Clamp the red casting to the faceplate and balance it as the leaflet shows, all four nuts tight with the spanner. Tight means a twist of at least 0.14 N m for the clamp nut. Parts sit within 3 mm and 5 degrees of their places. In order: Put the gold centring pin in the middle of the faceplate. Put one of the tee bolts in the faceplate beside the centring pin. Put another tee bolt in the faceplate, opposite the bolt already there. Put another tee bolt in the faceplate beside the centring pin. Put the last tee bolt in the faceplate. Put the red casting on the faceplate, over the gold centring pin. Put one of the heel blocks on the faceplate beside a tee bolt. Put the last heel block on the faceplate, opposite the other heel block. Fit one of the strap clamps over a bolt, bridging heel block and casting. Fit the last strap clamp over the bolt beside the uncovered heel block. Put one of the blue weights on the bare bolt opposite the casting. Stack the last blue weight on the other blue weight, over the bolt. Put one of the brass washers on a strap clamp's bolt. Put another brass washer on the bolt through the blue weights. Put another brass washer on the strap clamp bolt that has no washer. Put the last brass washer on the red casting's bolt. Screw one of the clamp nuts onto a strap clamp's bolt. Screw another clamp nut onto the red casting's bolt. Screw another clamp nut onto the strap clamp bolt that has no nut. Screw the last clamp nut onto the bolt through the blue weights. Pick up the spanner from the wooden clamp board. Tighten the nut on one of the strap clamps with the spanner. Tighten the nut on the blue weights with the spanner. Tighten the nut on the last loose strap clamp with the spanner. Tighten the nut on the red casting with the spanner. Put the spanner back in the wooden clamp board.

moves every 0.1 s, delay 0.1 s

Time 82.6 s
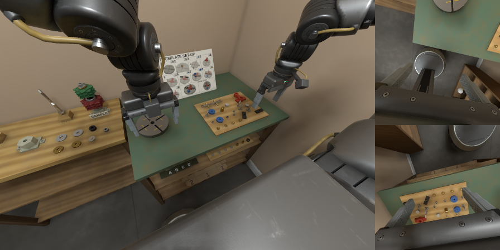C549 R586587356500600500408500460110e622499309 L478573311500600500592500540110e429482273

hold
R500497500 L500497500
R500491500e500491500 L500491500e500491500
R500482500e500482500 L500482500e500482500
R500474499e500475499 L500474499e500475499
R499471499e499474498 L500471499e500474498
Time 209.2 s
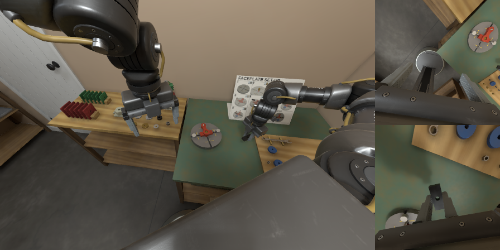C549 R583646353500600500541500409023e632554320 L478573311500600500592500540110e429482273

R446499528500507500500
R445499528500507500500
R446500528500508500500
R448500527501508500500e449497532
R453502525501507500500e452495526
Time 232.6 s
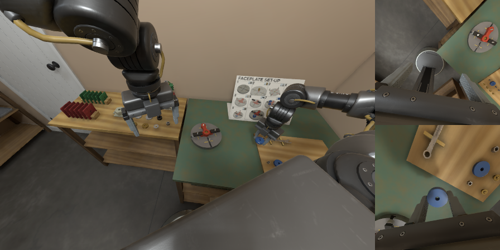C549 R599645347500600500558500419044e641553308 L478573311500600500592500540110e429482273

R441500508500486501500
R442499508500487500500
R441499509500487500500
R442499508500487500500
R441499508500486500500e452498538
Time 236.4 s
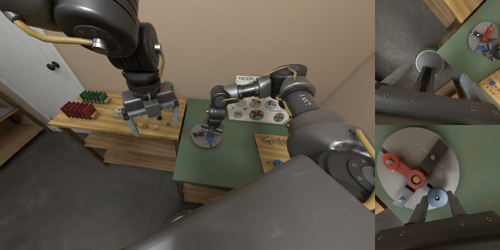C549 R535654356500600500592500460044e589558350 L478573311500600500592500540110e429482273

R499505500
R499505500
R500505500
R500505499
R500505499
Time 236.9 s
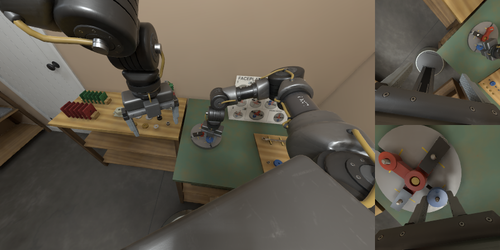C549 R535657356500600500592500460044e588560350 L478573311500600500592500540110e429482273

R500507499
R500507500
R500505500
R500503500
hold
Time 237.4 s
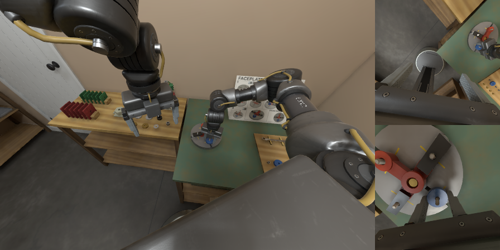C549 R535660356500600500592500460044e588562350 L478573311500600500592500540110e429482273

R500501500500500500513
hold
hold
hold
hold
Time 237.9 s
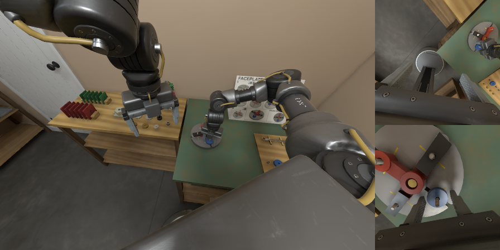C549 R535661356500600500592500460057e588562350 L478573311500600500592500540110e429482273

hold
R500492499e500492501
R500484500
R499476500
R501474499
R508472497500501500500
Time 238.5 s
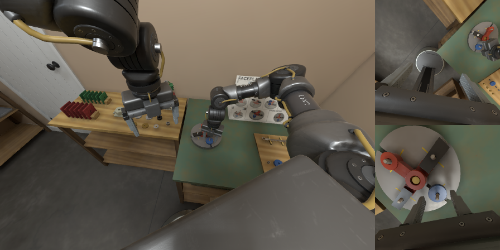C549 R535654356500600500592500460057e588558350 L478573311500600500592500540110e429482273

R518474493499503500500
R534482487499505500500
R548493481500506500500
R556499478500507500500
R557500477500507500500
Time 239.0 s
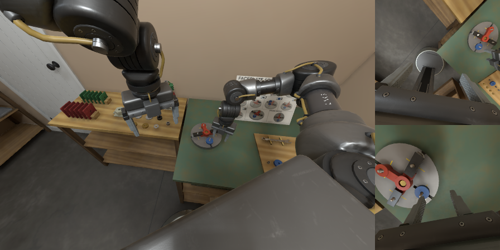C549 R550645351500600500589500454057e602553345 L478573311500600500592500540110e429482273

R557500478500507500500
R557500478500507500500
R556500478499507499500
R556500478499507499500
R556500478500507500500
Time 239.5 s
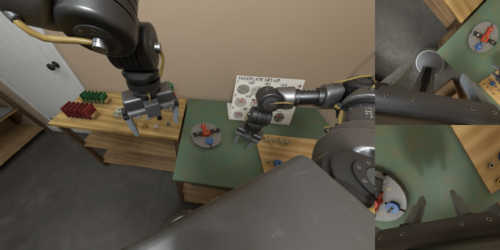C549 R575645341500600500583500444057e629554325 L478573311500600500592500540110e429482273

R557500478500507500500
R557500478500507500500
R557500478500507499500e528503437
R556501478500507500500e524502438
R554504478500506500500e518498443
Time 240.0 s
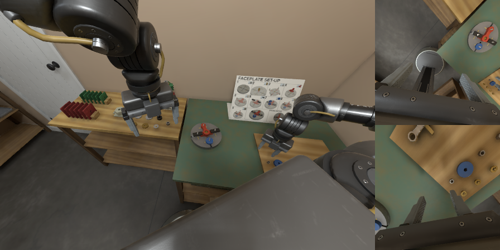C549 R603645330500600500576500435057e647554295 L478573311500600500592500540110e428482273

R549514481500505499500
R541524484500504499500
R525529491
R512527496500502500500
R503517500
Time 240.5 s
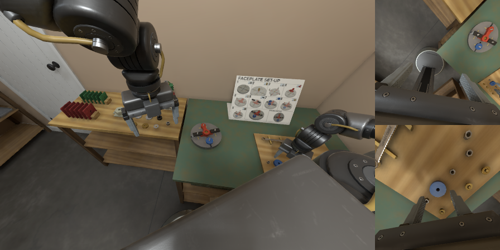C549 R625655321500600500570500429057e652553277 L478573311500600500592500540110e428482274

hold
hold
R500499499
hold
R500504500
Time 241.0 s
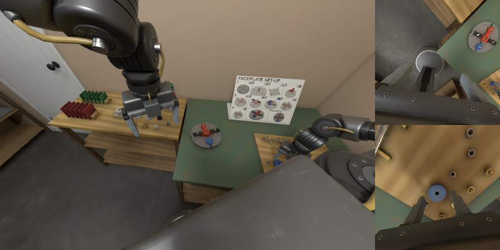C549 R626658321500600500570500428057e652553279 L478573311500600500592500540110e429482274

R499510500
R499514500
R499514500
R500510500
hold
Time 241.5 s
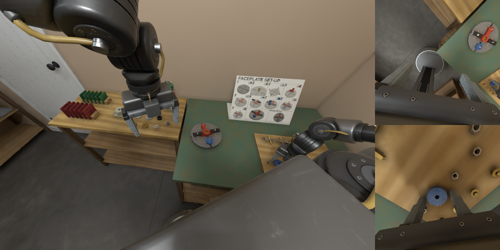C549 R626663321500600500570500428057e651554281 L478573311500600500592500540110e429482273

hold
hold
R499500500500499499460
R499500500500499499460
R500500500500500500460
R500499500500501500460
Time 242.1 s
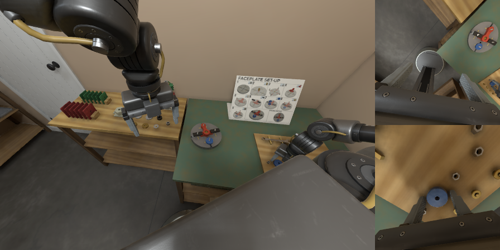C549 R626664321500600500570500429051e651554283 L478573311500600500592500540110e429482273

R500499500500500500490
R500499500500500500490
R500500499500500500490
hold
hold
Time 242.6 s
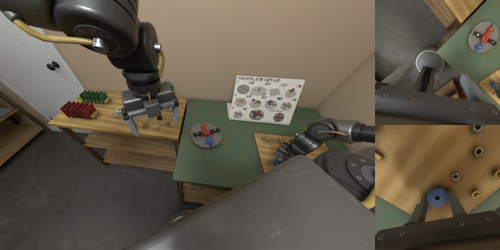C549 R626664321500600500570500429045e651554282 L478573311500600500592500540110e428482273

hold
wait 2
R500492501e502501493
R499483501e504501486
R498476501
R496472501
